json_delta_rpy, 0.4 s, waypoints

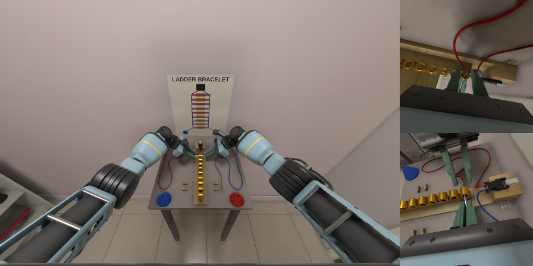R 618 -41 55, 0 71 -71, 100 0 0, 3. L 619 32 53, 0 -70 -71, 100 0 0, 25. Base. Head 0 40. Camera 137 0 621, 77 0 -64, 0 -100 0

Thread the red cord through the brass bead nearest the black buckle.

{"right": {"position": {"x": 0.0, "y": -16.0, "z": 0.0}, "rotation": {"roll": 0.5, "pitch": 0.0, "yaw": -0.1}, "grip": 0.00}, "left": {"position": {"x": 0.0, "y": 4.0, "z": 8.0}, "rotation": {"roll": 0.0, "pitch": -0.4, "yaw": -0.4}}, "base": {"forward": -0.1, "left": -0.4, "turn_left": 0.0}, "head": {"pan": -0.2, "tilt": 0.0}}
